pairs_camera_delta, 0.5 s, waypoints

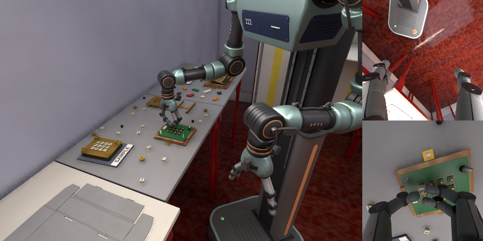R -51 19 1072, 6 85 53, 79 28 -55, 5, tips 0 -14 130, 12 12 131, -12 6 129. L 202 200 615, 6 85 53, 48 44 -76, 126, tips 0 75 145, 12 -74 147, -12 -74 147. Base. Camera 621, -6 -85 -53

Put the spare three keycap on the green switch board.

R: position x=+0 y=+6 z=+4 rotation rx=-0.3 ry=-2.8 rz=-1.2 grip=-5 thumb thumb_x=+0 thumb_y=+3 thumb_z=-2 index index_x=+0 index_y=-5 index_z=-3 middle middle_x=+0 middle_y=+1 middle_z=+0 | L: position x=+0 y=+0 z=+0 | base forward=+0 left=+0 turn_left=+0.0
